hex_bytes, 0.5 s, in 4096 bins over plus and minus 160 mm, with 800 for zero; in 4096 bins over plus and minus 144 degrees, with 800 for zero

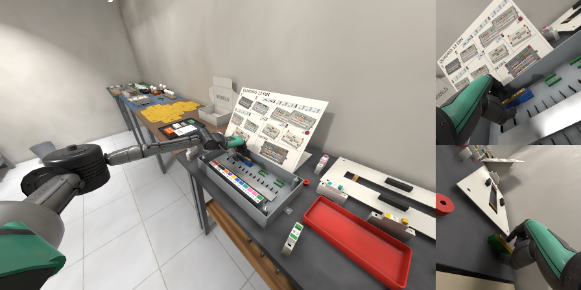R 741 420 157, 18 84 51, -44 -39 81, 17, tips 15 25 125, 15 69 125, 6 43 74, -10 40 66, -21 39 60. L 81 406 521, 25 95 20, -75 32 -59, 12, tips 15 -28 124, 15 -66 125, 6 -44 74, -10 -40 66, -21 -39 59. Base. Head 23 26. Camera 445, -3 55 84, 100 5 0

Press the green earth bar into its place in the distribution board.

80D7F8811800800800FFF7FF86380080E7867FC800800800800800800800800800800800800800800800DCB800800800800800800800800800800800800800800800800800800800800
